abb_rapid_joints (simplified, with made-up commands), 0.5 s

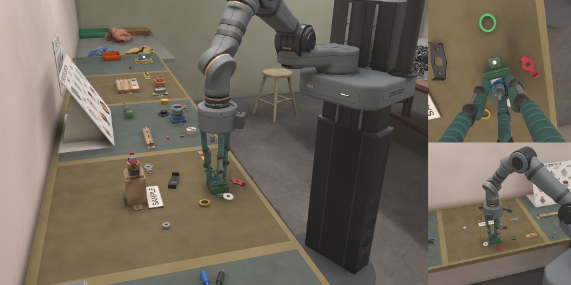R joints 24 -38 49 94 -11 43 -92, 600 28 45, 0 0 -100, -100 -7 0, 32. Torso joints 817. Base. Camera 1226 772 562, -58 -71 -40, -77 64 0
MoveAbsJ [24.3,-37.6,49.2,93.8,-11.5,43.3,-91.6], v10, fine, tool0;
g_MoveTo 32.2;
Set_torso [817.1];
Set_base [0.0,0.0,0.0];

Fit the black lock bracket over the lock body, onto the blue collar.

MoveAbsJ [24.2,-37.4,46.8,94.1,-12.1,45.6,-92.4], v40, fine, tool0;
g_MoveTo 51.9;
Set_base [-0.1,-0.1,0.0];
